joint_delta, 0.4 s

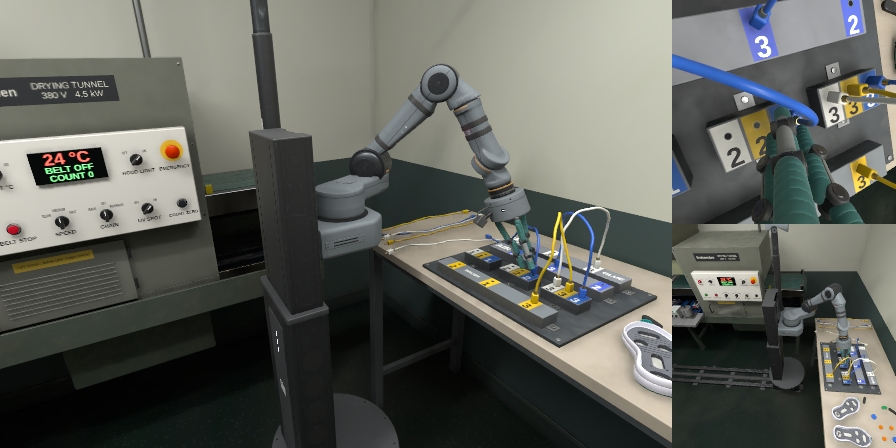R joints -27 75 35 119 -62 6 -21, 480 -275 924, 21 -35 -91, 47 -78 41, 17. Torso joints 793. Base. Camera -355 -874 1385, 39 86 -34, 90 -43 -5

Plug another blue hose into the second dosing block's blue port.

R473531559456488498510483 T499 B500500500
